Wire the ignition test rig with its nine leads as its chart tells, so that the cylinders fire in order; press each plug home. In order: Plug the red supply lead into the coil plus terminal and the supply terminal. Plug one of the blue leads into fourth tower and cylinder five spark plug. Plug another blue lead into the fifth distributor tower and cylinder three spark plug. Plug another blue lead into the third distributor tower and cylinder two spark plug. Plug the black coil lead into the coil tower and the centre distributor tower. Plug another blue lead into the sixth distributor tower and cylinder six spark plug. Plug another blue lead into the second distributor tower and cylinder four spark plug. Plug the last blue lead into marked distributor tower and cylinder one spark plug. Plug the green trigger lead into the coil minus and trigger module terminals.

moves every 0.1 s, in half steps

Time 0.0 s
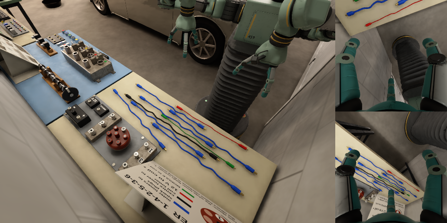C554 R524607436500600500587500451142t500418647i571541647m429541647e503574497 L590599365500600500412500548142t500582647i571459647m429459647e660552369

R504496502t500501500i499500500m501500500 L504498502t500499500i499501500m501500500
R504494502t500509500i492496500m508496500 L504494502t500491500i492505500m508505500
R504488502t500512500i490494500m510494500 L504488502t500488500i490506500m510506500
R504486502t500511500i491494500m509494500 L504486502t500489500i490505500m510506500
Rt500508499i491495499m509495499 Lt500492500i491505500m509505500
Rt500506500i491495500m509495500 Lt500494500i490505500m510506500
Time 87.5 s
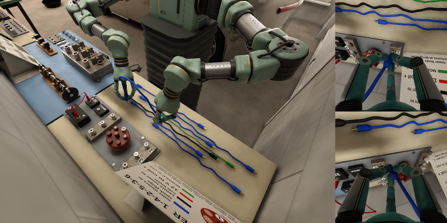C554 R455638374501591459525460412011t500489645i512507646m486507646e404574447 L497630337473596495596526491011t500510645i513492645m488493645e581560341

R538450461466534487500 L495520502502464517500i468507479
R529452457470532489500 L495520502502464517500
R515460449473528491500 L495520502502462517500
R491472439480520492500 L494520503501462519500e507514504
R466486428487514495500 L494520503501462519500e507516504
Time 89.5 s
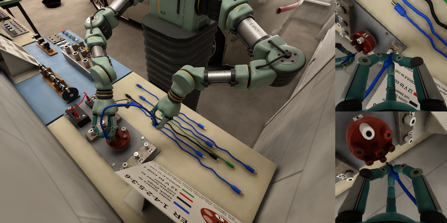C554 R442640325496579439498439421010t500491645i512507646m487508645e427583429 L494639336458589480580547538011t500511645i513492645m488493645e586567343

hold
R500496504 L501498503
Rt500516490i469489478
R499494506
hold
hold
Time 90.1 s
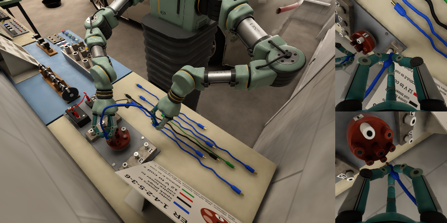C554 R442640325496579439498439421010t500491645i512507646m487508646e426583429 L494639336458589480580547538011t500511645i513492645m488493645e586568343

hold
hold
R500498504508504497500i468489477m531487478
R502502505514508494500
R503504504514508494500 Lt500491495
R502508505
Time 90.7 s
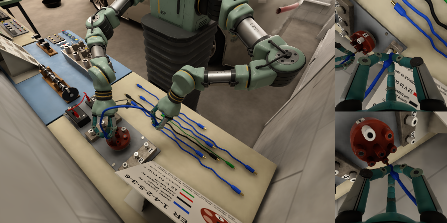C554 R442641325496583445494445417010t500491645i512507646m487508646e429582427 L494639336458589480580547538011t500511645i513492645m488493645e586568343

R502508505m530488478
R501510507
R502510505t500515491
R500510504
R500508504i468489477m530488479
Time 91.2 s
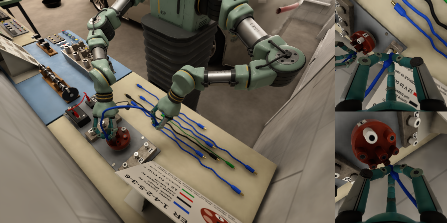C554 R442643325496584445493445417009t500492644i512508646m487509646e430583426 L494639336458589480580547538011t500511645i513492645m488493645e586568343

Rt500512493i470491480m528490482
Rt500513492i469490478m529489480
Rt500514492i468489477m531488478
hold
Rt500513492m530488479
R502504505t500514492i467489476m532487477
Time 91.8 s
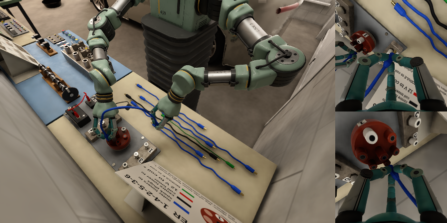C554 R442643325496583445493445417009t500492644i512508646m487509646e430583426 L494639336458589480580547538011t500511645i513492645m488493645e586568343

R502510505
R502516505i467488475m532488477
R502520505t500513492m531488478
R500520504
R501522507i467488475
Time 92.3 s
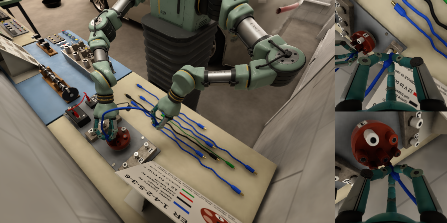C554 R442645325496583445494444417010t500493644i511509646m487510646e431584426 L494639336458588480580547537011t500511645i513492645m488493645e586568343

R501526507
R499530506i467488475
R500530504t500511493
R500524504t500517488i472481478m527481479
hold
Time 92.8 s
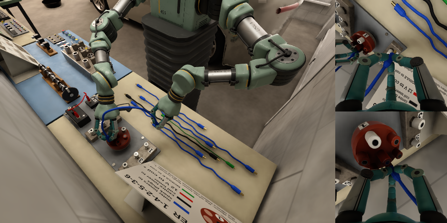C554 R442647325496583444494444418009t500494643i512509645m487510645e432586427 L494639337458588480580547537011t500511645i513492645m488493645e586568343

Rt500516489
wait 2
R500514504
R500506504
R500496504
R500490504
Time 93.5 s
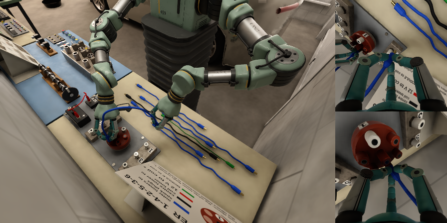C554 R442646325496583445494445417009t500493643i512508645m486509645e432585426 L494639336458589480580546538011t500511645i513492645m488493645e586568343

R500490504
hold
R499498506t500519488i472484479m527485481
R499502506t500515491i478488485m521488486
R501504507t500505497i492496496m508496496
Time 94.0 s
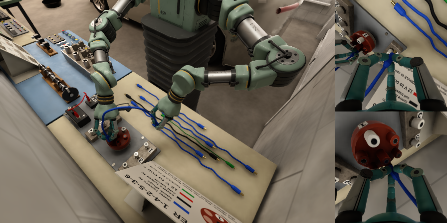C554 R442646325496583445493445417009t500492644i512507645m486509645e431585426 L494639336458588480580547538011t500511645i513492645m488493645e586568343

Rt500499500i501500500m499500500
Rt500498500i501500500m498500500
R500502504t500496500i502500500m498500500
Ri502501499m498501499
Rm498501500
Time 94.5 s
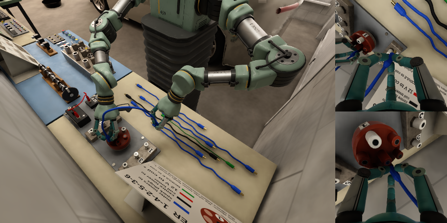C554 R442647325496584445493445417016t500488644i515509645m483510645e431585427 L494639336458589480580546538011t500511645i513492645m488493645e586568343

Rm501500500
R502492505m502499500
R501478512t500495502i501500501m501499501e492482498
R501462519t500494502i501501501m499500501e479476505 L496496498500498500500
R501446532 L480494478498490504500
R503442547t500497501 L461492455496482507500
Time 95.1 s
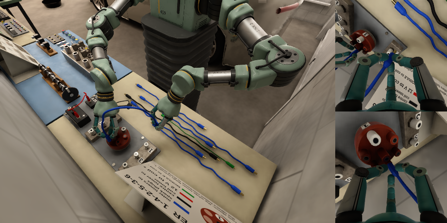C554 R442642327496584445493445417021t500483646i517510646m483510646e428582428 L493639335458588479579547539011t500511645i513492645m488493645e586567343

R509442565t500498501i501500501 L446488435494476511500
R519448584t500498501 L439488427494474511500
R536456600 L439488427493474510500
R552464608t500499500 L440492430493476510500
R565476609501498498500t500499500 L442496434493478510500
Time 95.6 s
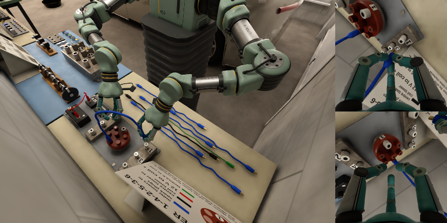C554 R447632344496583445493445417024t500480647i518510647m483510646e414578437 L481637320457584469568554550011t500511645i513492645m488493645e575570341

R570484604503494499500 L443502436495482509500
R564492597504488500500m499501501 L445510442496486507500
R551496588506480501500 L446516447497490505500
R532500578506470501500e471492530 L452520454
R517502567508462502500 L455520461e442512499
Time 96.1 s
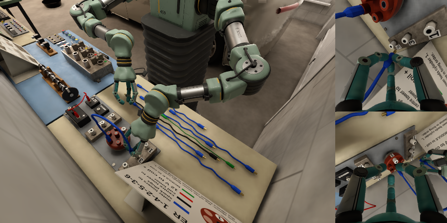C554 R459631363501585447502447415025t500480647i518510647m482511647e408576443 L470640307456582463560558555011t500511645i513492645m488493645e563574340

R502504560508456502500 L460520468497498501500
R498504555509454500500 L466520475
R495506554509452500500 L474520482
R495504552508454502500 L482518486
R497502537506468501500 L489510492
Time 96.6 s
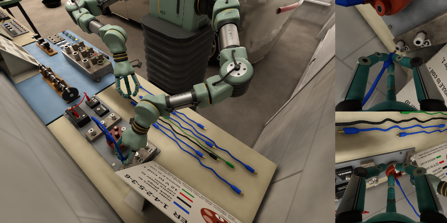C554 R459632375516588455530452418025t500480647i518510647m482511647e401575452 L463645301456581462560558555011t500511645i513492645m488493645e554576340

hold
R500498509502494501500
R500498504
hold
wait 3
R501500503 L501494507
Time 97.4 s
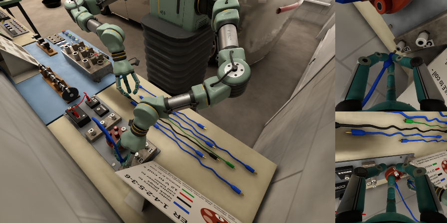C554 R459633377519589458537454420025t500480647i518510647m482511647e400574453 L462646300456581461560558555011t500511645i513492645m488493645e553577340

hold
hold
hold
hold
L501500503503504495500
L504502502505506491500
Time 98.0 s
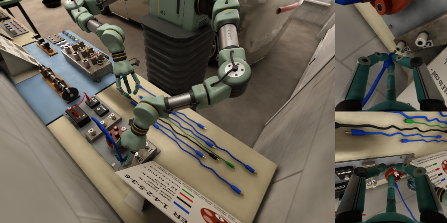C554 R459633377519589458537454420025t500480647i518510647m482511647e400574453 L462646300456582462560558555011t500511645i513492645m488493645e553576340

L502506501503506490500
L501506503
L501508503
L502510505
L502510505
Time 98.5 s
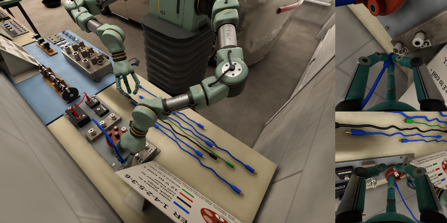C554 R459633377519589458537454420025t500480647i518510647m482511647e400574453 L462648300459584464564554554011t500511645i513492645m488493645e551576340

L500510504
L500506504t500491496
L500504504m533510475
hold
hold
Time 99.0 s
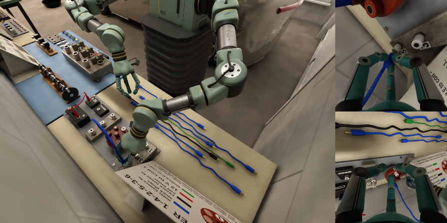C554 R459633377519589458537454420025t500480647i518510647m482511647e400574453 L462649300459584464564555554011t500510645i513492645m488492645e551577340

L501508503
L500514504t500491495i467508478m534510474
L500520504
L500520504
L502522505
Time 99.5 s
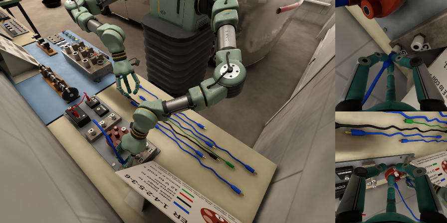C554 R459633377519589458537454420025t500480647i518510647m482511647e400574453 L462651300459583464564555554011t500509645i512491645m488491645e551578341

L502526505
L503530504
L503532504
L503532504t500482488i473519479m528519479
hold
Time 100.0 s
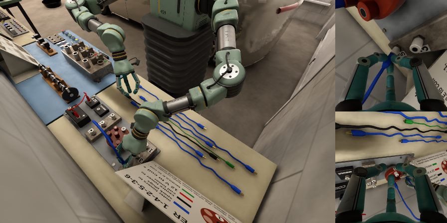C554 R460633378519588457537453420025t500480647i518510647m482511647e400574453 L463653300458583463563556554010t500508644i512490645m487490645e551580341

hold
Li473517480
hold
hold
R501502503502494501500t500496500i503502500m497502500 L501514503
R501506507504490505500 L501506503
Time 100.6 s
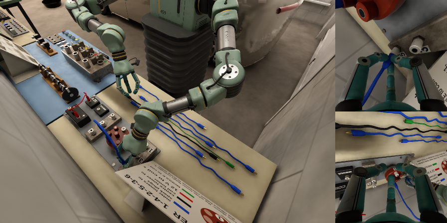C554 R460633378519589458537454420026t500479647i518510647m482511647e400575453 L462653300458583463563556554010t500508643i512491644m487491645e551580341

R502510510506484505500 L501498503
R503510511505484507500 L501492503
R504508513505484507500 L501492503
R505508516505484507500 Lm528516480
R505508516505484507500 L501498503
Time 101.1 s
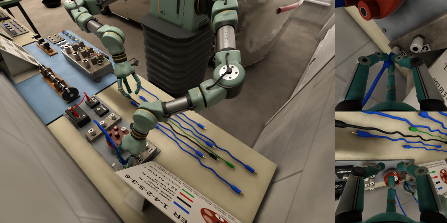C554 R460635379519591464548459423032t500476647i521512647m479512647e401573452 L462652300459584464564554554009t500509644i513493644m487493645e551579341

R503510515505484507500 L501504503t500485491i478511486m522512486
R503510515505484507500 Lt500495497i492504496m508504496
R502510513505482507500 L502502505t500501500i501500500m499500500
R502510513505482507500 L505488507t500502500i502499500m498499500
R502510513506484505500 L511470513t500503500i502499500m498499500
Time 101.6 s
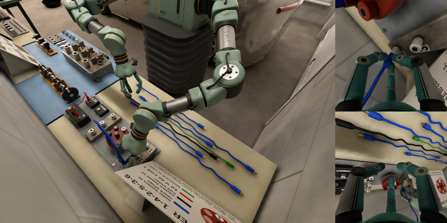C554 R461638382519593470560465428032t500476647i521512647m479512647e402573450 L463652300459584464564555554014t500511644i515492645m485492646e551579341

R504510513505484507500 L521450520e527466492
R506508514505484507500 L533438531
R505508516505484507500 L550440547t500504501
R503508515505484507500 L562446562t500505501i500499501m499499500
R502510514505484507500 L575456577t500505501i501499501
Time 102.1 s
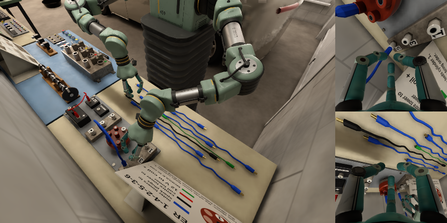C554 R461641385517595476569471434032t500476647i521512647m479512647e403572449 L470642307459584464564555554019t500516645i516491645m484491646e562572339

R504510513505484507500 L582464586t500504501m498499501
R504510513505484507500 L589476594i501499501
R504510513505484507500 L590484595502502496500t500506501i505497501m495497501
R504510513505482507500 L588492587501508494500t500514501i512493501m488493501
R503510515506484505500 L584496573503514490500m489493500
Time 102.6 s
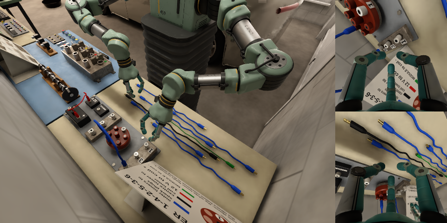C554 R462643387515597481578477442032t500476647i521512647m479512647e404572446 L488637325459584465565554553034t500525647i521488647m478488647e580570342

R503510515506484505500 L581502552503520486500
R502510514505484507500 L577504534503526481500t500503500
R504510513505484507500 L573508516501532476500
R504510513505482507500 L570510505503536472500
R504510513505484507500 L568510500503540472500
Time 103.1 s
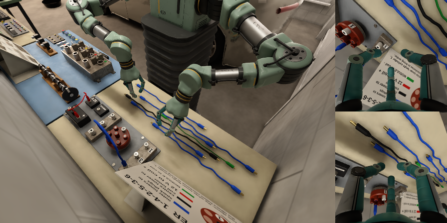C554 R463646390512598487586483451032t500476647i521512647m479512647e406572444 L505639332465590473581543540051t500534647i529483647m471483647e593567346

R502510513505484507500 L569510498503540472500e528476510
R503510515505484507500 L569510498501540471500e522482509
R503510515505484507500 L569510498501540471500
R505510516505484507500 L569510498502540470500
R504510513506484505500 L569512498502540470500
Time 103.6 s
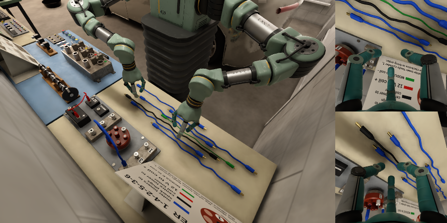C554 R463649392508599492592490461032t500476647i521512647m479512647e408572442 L520642331478596483596524515051t500534647i529483647m471483647e599563348

R504510513506484505500 L569512498501540471500
R503510515503484506500 L569512498501538471500
R505512516503484506500 L569510498501538471500
R504512518503486506500 L569510498503538472500
R504512518504486505500 L569510498503540472500
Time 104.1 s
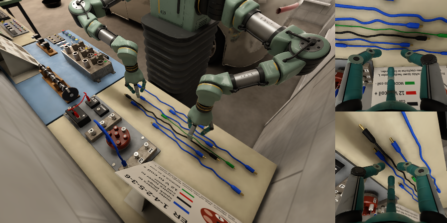C554 R464651395504600496596495472032t500476647i521512647m479512647e410573440 L535645330494599488599504487051t500534647i529483647m471483647e603562350

R504514518504488505500 L569512498502540470500
R506514519504490505500 L568512500502540470500
R507516522503490504500 L568512500501538471500
R506516523503492504500 L570516500502536474500
R507518526501494503500 L571522499501532476500
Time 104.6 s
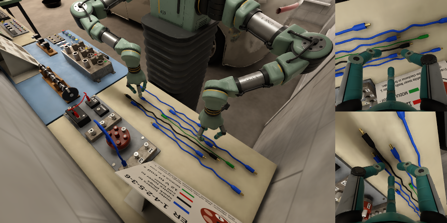C554 R465655399501600499598498479032t500476647i521512647m479512647e411575439 L550648329512599490590485459051t500534647i529483647m471483647e606562352

R507520526501496503500 L572532500500524482500
R507518526 L569536498500516487500
R504512518502498501500 L549528501
R502506513 L526514502499504497500
hold
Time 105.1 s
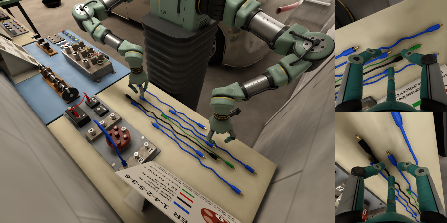C554 R466659402500600500598500481032t500476647i521512647m479512647e411577440 L562655329519597488583478449051t500534647i529483647m471483647e610563355

hold
hold
R501518503497498501500
R501540503
R500556504
